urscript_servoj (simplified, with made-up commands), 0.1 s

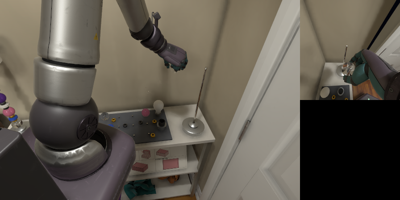R joints 11 25 10 115 103 -39 -25, 542 -124 403, 43 2 -90, 6 -100 0, 27, tips 15 17 124, 15 73 126, 6 45 63, -10 42 56, -22 41 51. Torso joints 855. Base. Camera -117 -219 765, 74 23 -64, 30 -95 0
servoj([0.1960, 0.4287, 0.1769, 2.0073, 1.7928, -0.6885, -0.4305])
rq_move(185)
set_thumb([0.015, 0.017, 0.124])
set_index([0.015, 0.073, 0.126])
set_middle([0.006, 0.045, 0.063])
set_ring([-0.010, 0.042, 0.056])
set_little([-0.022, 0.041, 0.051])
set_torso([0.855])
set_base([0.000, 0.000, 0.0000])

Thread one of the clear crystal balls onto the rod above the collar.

servoj([0.2811, 0.4225, 0.1740, 1.8534, 2.0083, -0.8030, -0.6256])
rq_move(226)
set_thumb([0.016, 0.034, 0.122])
set_index([0.016, 0.058, 0.123])
set_ring([-0.011, 0.042, 0.056])
set_little([-0.021, 0.041, 0.051])
